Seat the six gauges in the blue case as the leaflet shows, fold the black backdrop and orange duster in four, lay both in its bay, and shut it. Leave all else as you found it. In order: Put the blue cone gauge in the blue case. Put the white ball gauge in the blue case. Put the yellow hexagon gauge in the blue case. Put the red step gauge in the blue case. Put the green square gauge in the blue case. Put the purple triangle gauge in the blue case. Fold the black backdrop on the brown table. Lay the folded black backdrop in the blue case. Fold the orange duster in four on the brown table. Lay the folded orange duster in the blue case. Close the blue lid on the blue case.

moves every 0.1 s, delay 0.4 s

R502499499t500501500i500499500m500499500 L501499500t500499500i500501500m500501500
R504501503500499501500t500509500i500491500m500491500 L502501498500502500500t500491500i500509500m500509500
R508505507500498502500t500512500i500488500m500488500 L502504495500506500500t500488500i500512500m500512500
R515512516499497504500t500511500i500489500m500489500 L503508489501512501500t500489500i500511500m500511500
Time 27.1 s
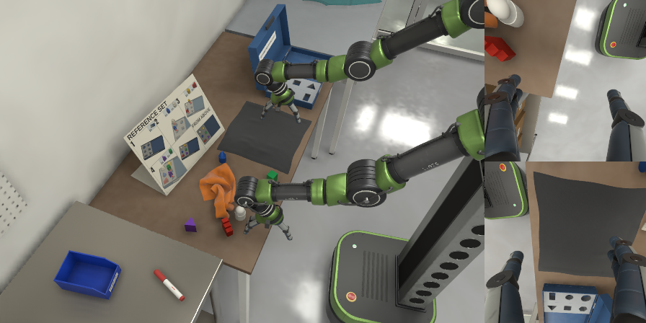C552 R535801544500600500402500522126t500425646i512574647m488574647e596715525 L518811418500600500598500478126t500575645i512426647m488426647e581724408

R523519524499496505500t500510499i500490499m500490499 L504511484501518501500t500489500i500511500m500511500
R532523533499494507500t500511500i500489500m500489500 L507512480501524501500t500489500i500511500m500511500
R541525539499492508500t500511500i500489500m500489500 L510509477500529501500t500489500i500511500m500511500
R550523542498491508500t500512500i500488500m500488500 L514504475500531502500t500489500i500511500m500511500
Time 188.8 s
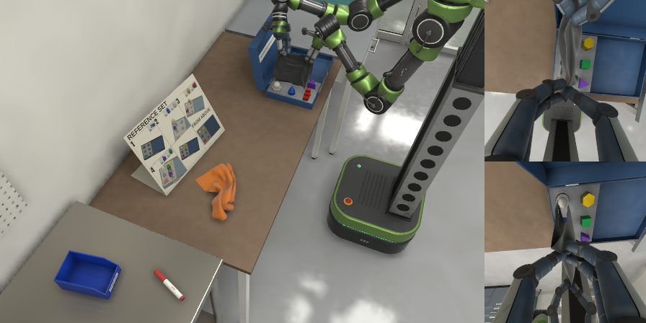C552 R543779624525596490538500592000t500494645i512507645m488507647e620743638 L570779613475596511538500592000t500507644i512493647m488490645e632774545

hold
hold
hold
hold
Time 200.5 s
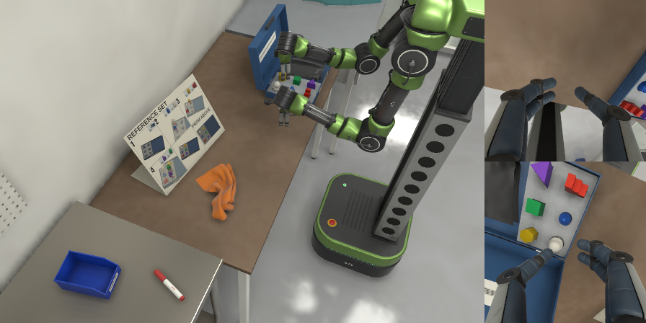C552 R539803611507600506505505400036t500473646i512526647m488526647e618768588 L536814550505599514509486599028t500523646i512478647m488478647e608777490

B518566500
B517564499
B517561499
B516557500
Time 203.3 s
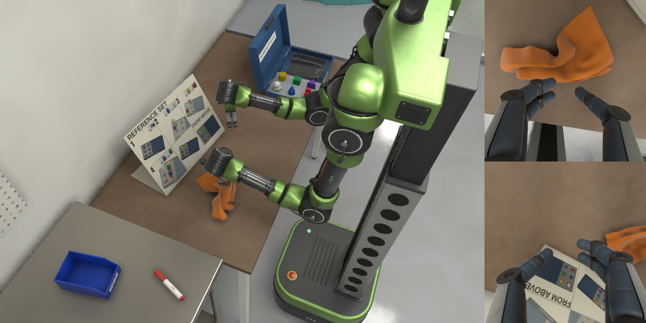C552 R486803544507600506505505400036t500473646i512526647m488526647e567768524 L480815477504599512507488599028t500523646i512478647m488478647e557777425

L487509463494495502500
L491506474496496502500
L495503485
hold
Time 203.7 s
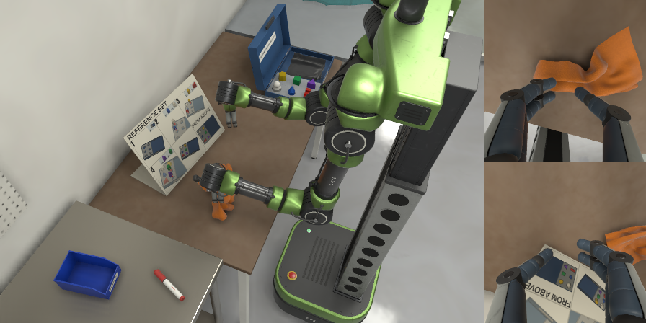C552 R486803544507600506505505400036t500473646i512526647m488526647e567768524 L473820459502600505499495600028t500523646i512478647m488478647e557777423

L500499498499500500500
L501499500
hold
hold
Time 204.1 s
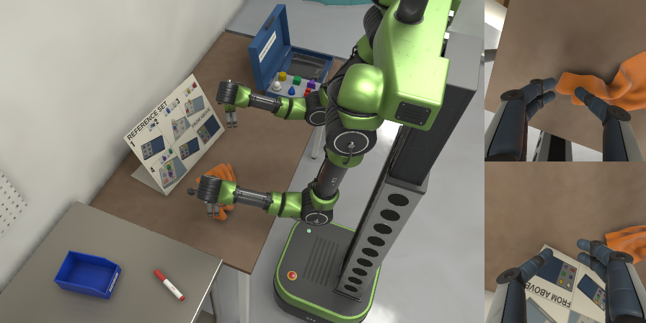C552 R486803544507600506505505400036t500473646i512526647m488526647e567768524 L470822450500600501495499600028t500523646i512478647m488478647e556777423

L502507501500501500500
L502515501500503500500
L503523502500505500500
L502527502500505500500
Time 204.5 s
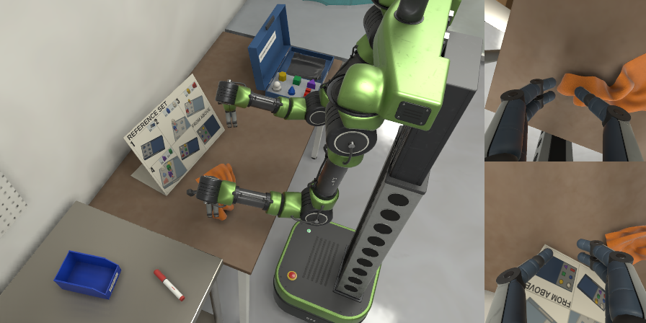C552 R486803544507600506505505400036t500473646i512526647m488526647e567768524 L470822450500600500495500600028t500523646i512478647m488478647e556777423

L502527502500504500500
L502524501
L501520501
L502517500
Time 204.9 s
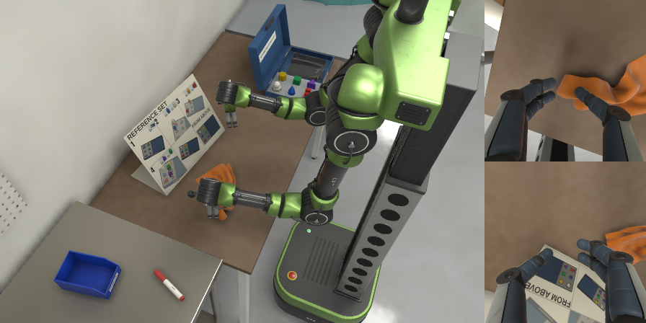C552 R486803544507600506505505400036t500473646i512526647m488526647e567768524 L470828450500600500498500600028t500523646i512478647m488478647e556777423

L501511500
hold
hold
Lt500496500i500505500m500505500
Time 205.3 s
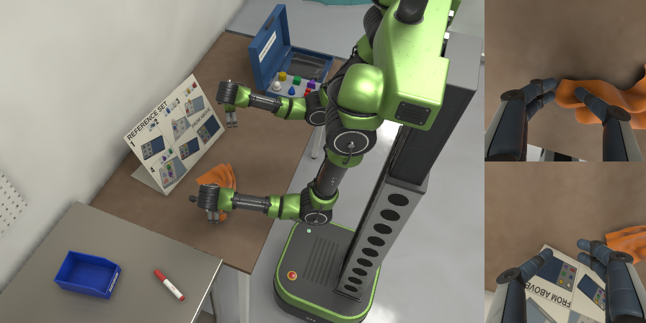C552 R486803544507600506505505400036t500473646i512526647m488526647e567768524 L470836451501600500501500600028t500523646i512478647m488478647e556777423

Lt500495500i500506500m500506500
Lm500506500
Lt500496501i500506500m500506500
Lt500496501i500506500m500506500
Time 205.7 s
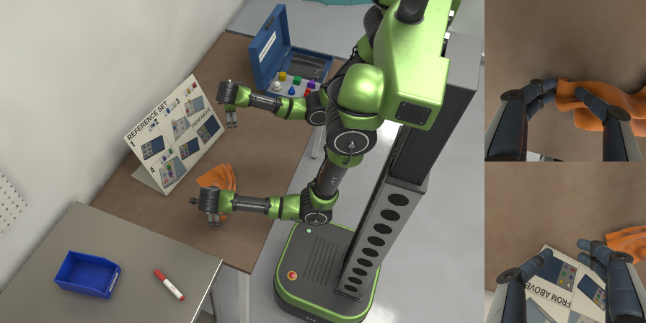C552 R486803544507600506505505400036t500473646i512526647m488526647e567768524 L470838451500600500501500600028t500523645i512478647m488478647e556777423

Lt500495500i500506500m500506500
Lt500494500i500506500m500506500
Lt500494500i500506500m500506500
Lt500495500i500506500m500506500
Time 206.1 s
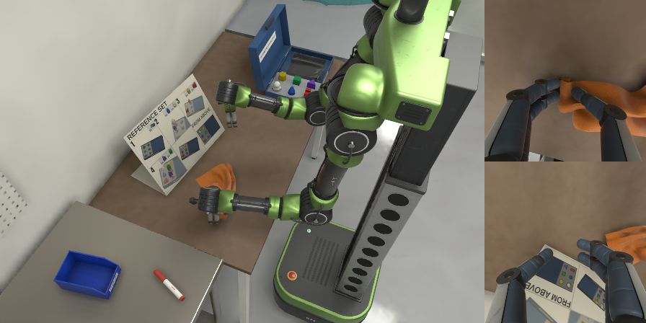C552 R486803544507600506505505400036t500473646i512526647m488526647e567768524 L470838451500600500501500600013t500516646i512486647m488486647e556777423

Lt500494499i500506499m500507499
Lt500499499i500507499m500508498
Lt500498499i500502499m500504498
Lt500490496i500508496m500508496
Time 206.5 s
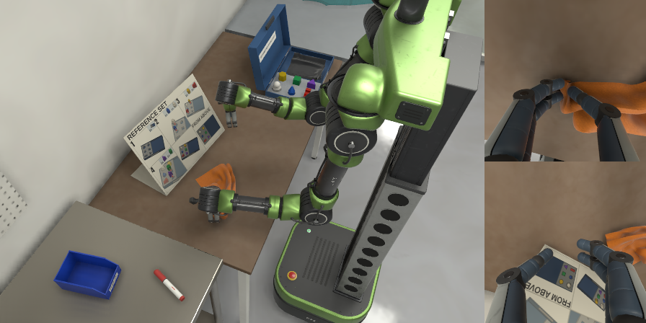C552 R486803544507600506505505400036t500473646i512526647m488526647e567768524 L470838451500600500501500600003t500511646i512492647m488491648e556777423

Lt500482492i500513493m500513493
Lt500478488i500517491m500517491
hold
hold
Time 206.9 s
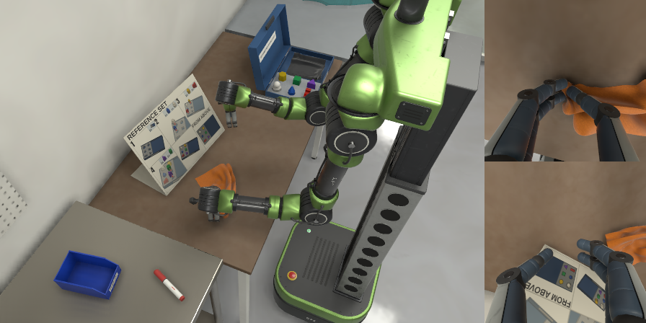C552 R486803544507600506505505400036t500473646i512526647m488526647e567768524 L470838451500600500501500600000t500510645i512495647m488495647e556777423

hold
hold
hold
R498501496500496500500 L501494500
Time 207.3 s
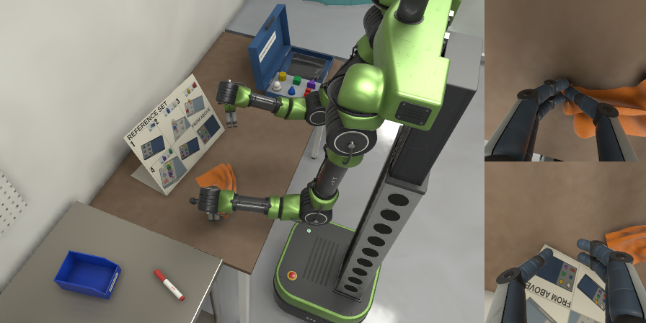C552 R486803544507600506505505400036t500473646i512526647m488526647e567768524 L470838451500600500501500600000t500507644i512496646m488495646e556777423

R495503491499492500500 L501486500
R490506483498485500500 L501476500t500481490
R485508476498480500500 L501469500i500514493
R481511470497474500500 L501463500
R478512465497471500500 L501461500
R477513464496469500500 L501465500
R476513463496468500500 L501473500
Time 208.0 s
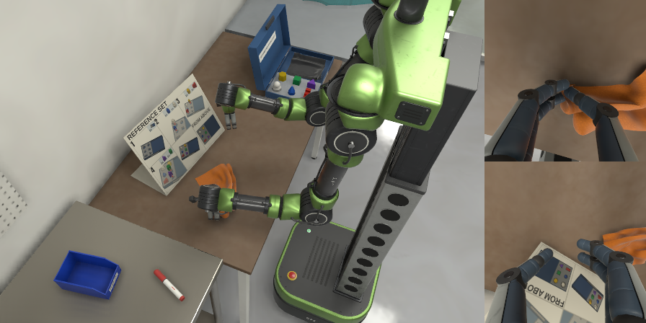C552 R484804541507600505513504401036t500473646i512526647m488526647e567768523 L470834451500600500501500600000t500507644i512498646m488496646e556777423

R476512463496468501500 L501484500500501500500
R476512462497468501500
R476513462497468501500
R476514462497468502500
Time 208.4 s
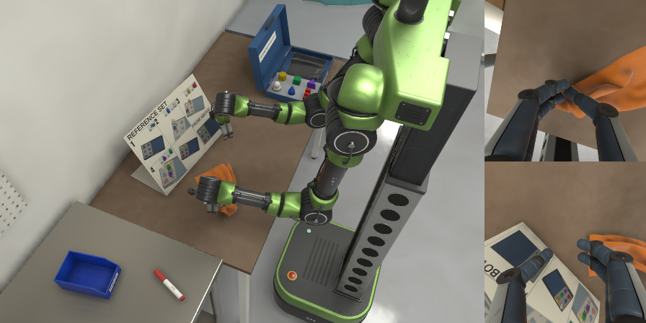C552 R476809528506600504549500413036t500473646i512526647m488526647e565767519 L470821450500600500501500600000t500507644i512498646m488496646e555777423

R475514462496468502500
R475516461497468503500
R476515463497470503500
R478514466498473504500
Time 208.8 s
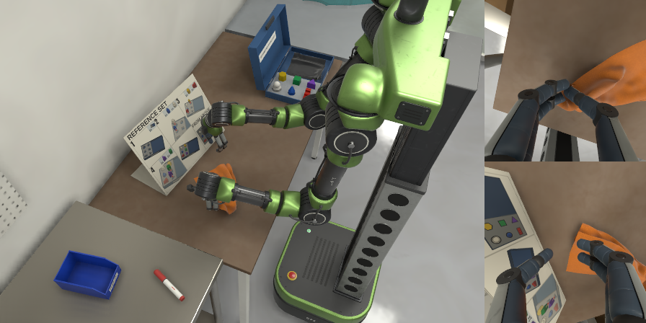C552 R467814515506600503578497438036t500473646i512526647m488526647e562765516 L470818450500600500502500600000t500507644i512498646m488496646e555777423

R483511473498479503500
R488508481499485503500
R494504489499491502500
hold
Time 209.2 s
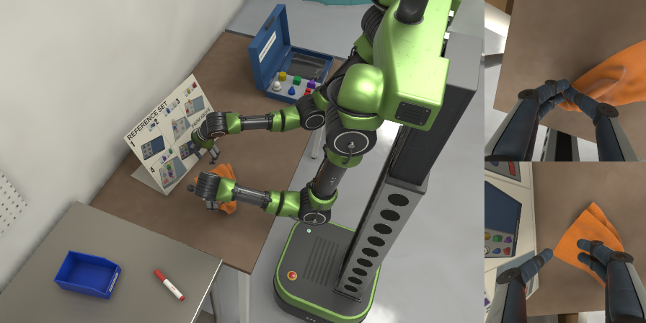C552 R458819502503600501596497471036t500473646i512526647m488526647e558762513 L470818450500600500502500600000t500507644i512498646m488496646e555777423

hold
hold
hold
hold
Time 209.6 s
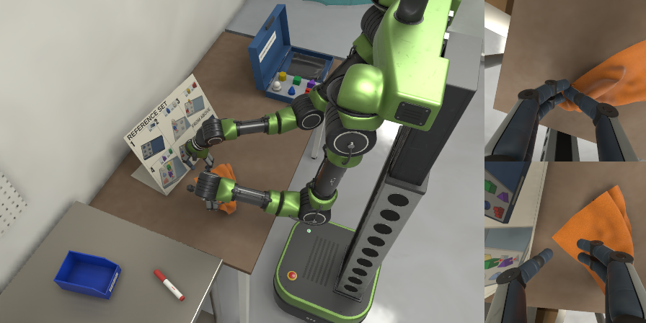C552 R453822495500600500599500488036t500473646i512526647m488526647e555760512 L470818450500600500502500600000t500507644i512498646m488496646e555777423

R499507503500503500500
R497515505500506500500
R495523507500509500500
R494527507500510500500
R497526504500508501500
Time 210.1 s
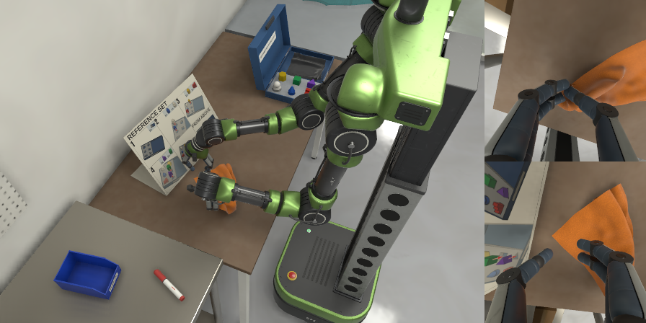C552 R453822495500600500599500488036t500473646i512526647m488526647e555760512 L470818450500600500502500600000t500507644i512498646m488496646e555777423

R501524499500505501500
R504520496
R505517494
R504510496
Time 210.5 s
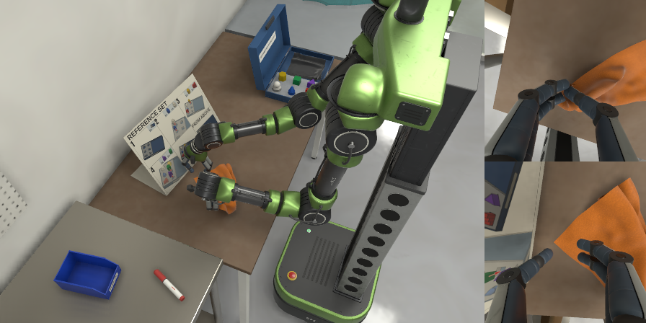C552 R452829497500600500598500480036t500473646i512526647m488526647e552758511 L470818450500600500502500600000t500507644i512498646m488496646e555777423

hold
hold
Rt500505500i500496500m500496500
Ri500495500m500495500
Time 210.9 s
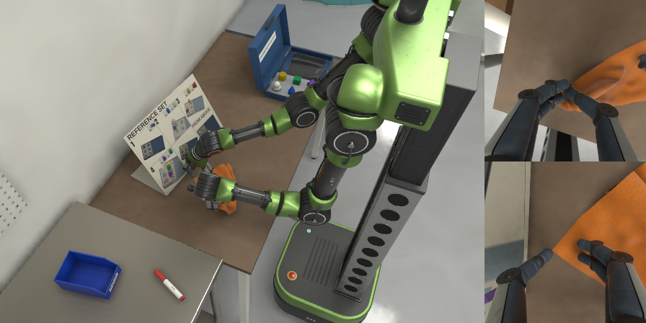C552 R452838496500600500597500475036t500473646i512526647m488526647e550756510 L470818450500600500502500600000t500507644i512498646m488496646e555777423

Rt500505500
Rt500505500i500495500m500496500
Rt500505500i500495500m500496500
Rt500505500m500496500
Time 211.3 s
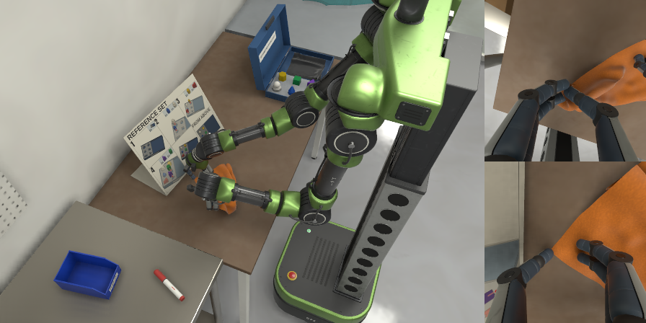C552 R452838495500600500597500475030t500476646i512523646m488523646e550756510 L470818450500600500502500600000t500507644i512498646m488496646e555777423

Rt500505500i500496500m500496500
Rt500505500i500496500m500496500
Rt500505500i500496501m500496501
Rt500505500i500496501m500496501
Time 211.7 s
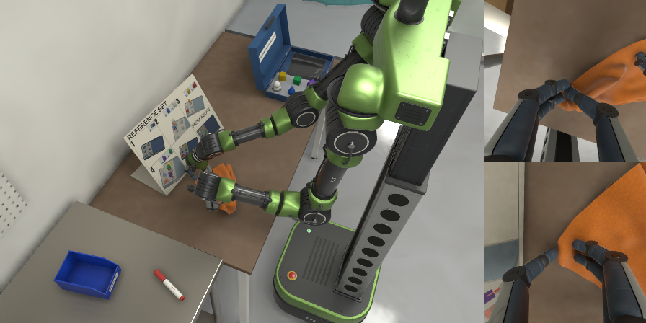C552 R452838495500600500597500475020t500481646i512518646m488519646e550756510 L470818450500600500502500600000t500507644i512498646m488496646e555777423

Rt500505500i500495500m500496500
Rt500506500i500494500m500495500
Rt500506500i500494500m500495500
Rt500506500i500495500m500495500
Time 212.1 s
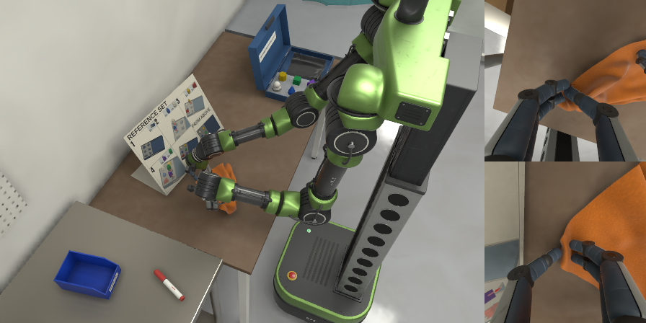C552 R452838495500600500597500475011t500487646i512514647m488515647e550756510 L470818450500600500502500600000t500507644i512498646m488496646e555777423

Rt500506500i500494500m500495500
Rt500502499i500493499m500494499
Ri500497499m500493499
Rm500492499
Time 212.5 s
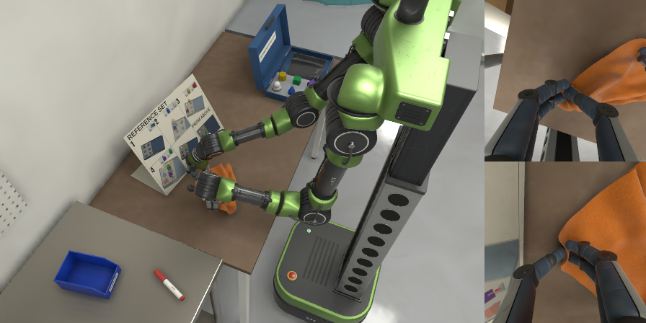C552 R452838495500600500597500475000t500492646i512508647m488510647e550756510 L470818450500600500502500600000t500507644i512498646m488496646e555777423

Rm500493499
Rt500508497i500494498m500495498
Rt500516493i500488495m500490495
Rt500523487i500482491m500484491
Rt500524486i500481491m500482491
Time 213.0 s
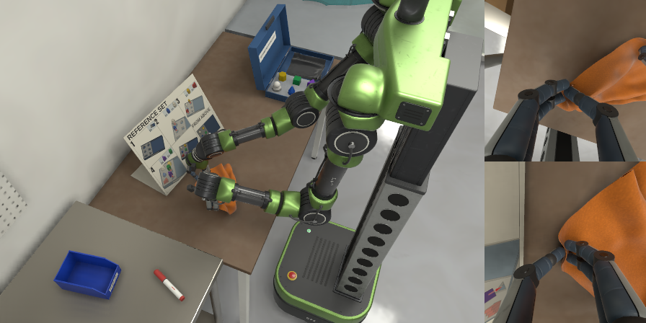C552 R452838495500600500597500475000t500491647i512507648m488506648e550756510 L470818450500600500502500600000t500507644i512498646m488496646e555777423

R502501501i500482491
Rm500483491
hold
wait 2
R503493503 L500492499
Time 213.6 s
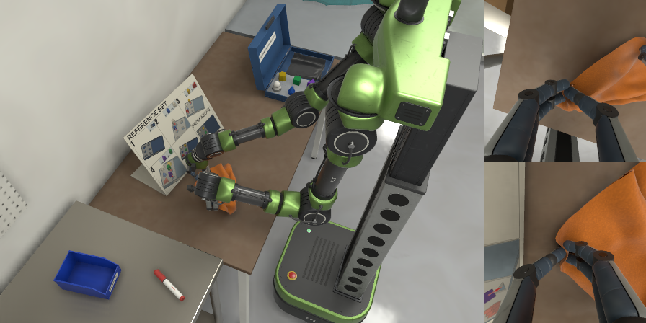C552 R452838495500600500597500475000t500492646i512505647m488506647e550756510 L470818450500600500502500600000t500507644i512498646m488496646e555777423

R504485505 L498484497
R506474507 L495474496
R507466509500502500500 L492467496
R505457511500507500500 L483463503500499500500
R502451513500512500500 L473462511500498500500
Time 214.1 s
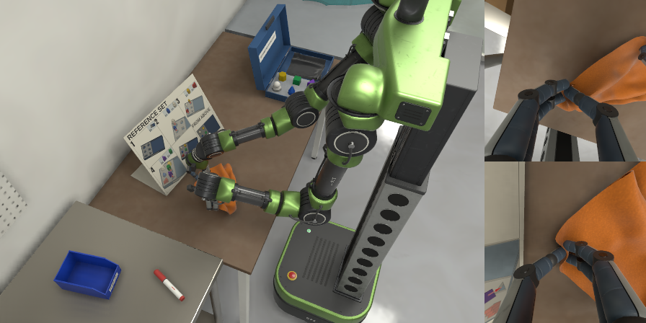C552 R452837496500600500597500475000t500493646i512505647m488506647e551757510 L470817450500600500502500600000t500507644i512498646m488496646e554777423

R500446514500517499500 L463461519
R499442515500519499500 L458460523500498500500
R499439515500520499500 L456458525
R499437516500521500500 L456457525500498500500
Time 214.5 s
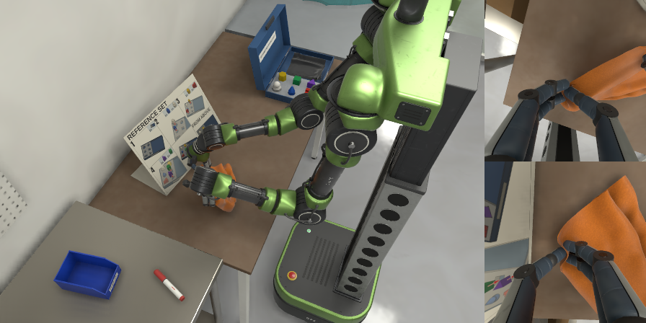C552 R454827498499600500596501473000t500493646i512505647m488506647e555760512 L467808449500600500502500600000t500507644i512498646m488496646e550776424

R500437516500521500500 L457456525500498500500
R500437516500521500500 L457456524
R499437516500521499500 L457457524500498501500
R499438515500521499500 L457458524500498501500
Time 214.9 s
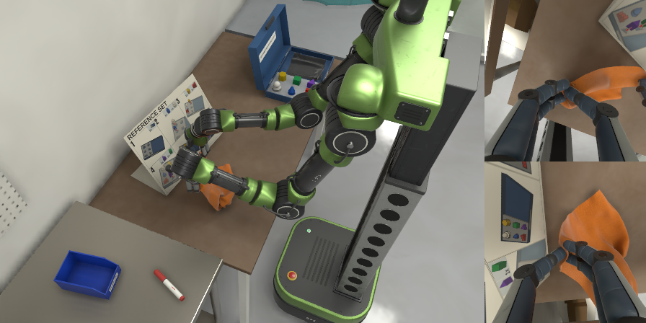C552 R453805504500600500587500451000t500493646i512505647m488506647e553759512 L451792457500600500499500600000t500507644i512498646m488496646e528769428

R499442514500520499500 L459460523500498501500
R500448513500518499500 L464463521500498501500
R500458511500514499500 L472471516
R501469508500510500500t500522488 L481479512
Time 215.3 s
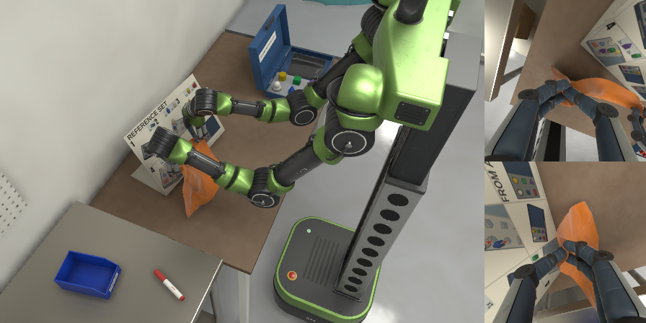C552 R453784509499600499572500430000t500493645i512505647m488506647e546753512 L435778465501600500497500600000t500507644i512498646m488496646e510759433

R501482505 L490488507
hold
L500497501
hold
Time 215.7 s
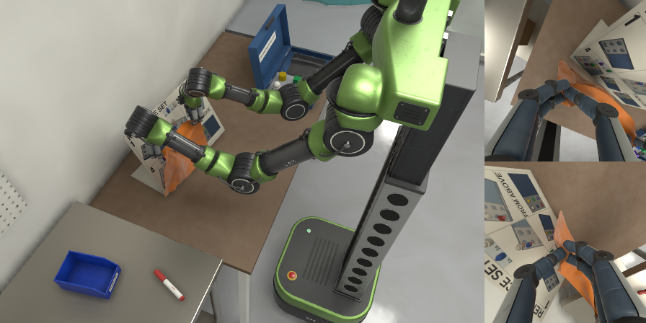C552 R452767513500600499556500417000t500493645i512505647m488506647e539747512 L423766472500600500495500600000t500507644i512498646m488496646e498749438

hold
hold
hold
R502499500
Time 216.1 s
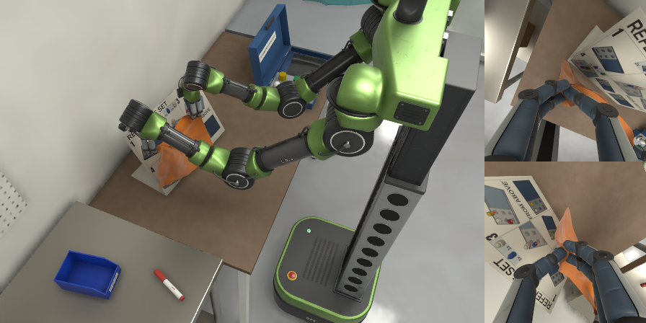C552 R452764514500600499554500416000t500493645i512505647m488506647e539746512 L421764473500600500495500600000t500507644i512498646m488496646e497747438

L503498500
hold
hold
hold
